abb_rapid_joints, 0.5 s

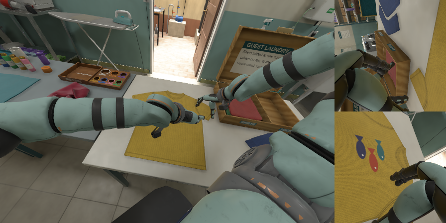R joints 13 147 -48 134 50 2 76, 334 -442 921, -11 0 -99, 99 0 -11, 81, tips 13 -10 103, 18 89 104, 3 90 105. L joints 108 7 -81 93 71 -33 -15, 327 -308 968, 51 -52 -69, 71 70 -1, 81, tips 13 10 103, 18 -89 104, 3 -90 105. Torso joints 196. Base. Head -34 40. Camera 157 -51 1313, 50 -43 -75, -56 -83 10
T_ROB_R: MoveAbsJ [12.5,146.7,-47.6,134.1,50.0,1.8,76.5], vmax, fine, tool0;
T_ROB_R: g_MoveTo 80.6;
T_ROB_R: Set_thumb [12.6,-10.3,103.3];
T_ROB_R: Set_index [17.8,89.0,104.3];
T_ROB_R: Set_middle [3.4,89.6,105.3];
T_ROB_L: MoveAbsJ [107.9,6.8,-80.8,93.3,70.8,-32.6,-15.2], vmax, fine, tool0;
T_ROB_L: g_MoveTo 80.6;
T_ROB_L: Set_thumb [12.8,10.4,103.3];
T_ROB_L: Set_index [17.8,-89.1,104.2];
T_ROB_L: Set_middle [3.4,-89.6,105.2];
Set_torso [196.5];
Set_base [0.0,0.0,0.0];
Set_head [-34.4,40.1];

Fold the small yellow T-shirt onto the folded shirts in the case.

T_ROB_R: MoveAbsJ [12.5,146.9,-47.6,134.1,50.0,2.0,76.5], vmax, fine, tool0;
T_ROB_L: MoveAbsJ [104.1,2.2,-79.4,92.0,100.5,-51.0,0.4], vmax, fine, tool0;
T_ROB_L: Set_thumb [12.7,10.3,103.3];
T_ROB_L: Set_index [17.8,-89.0,104.3];
T_ROB_L: Set_middle [3.4,-89.5,105.3];
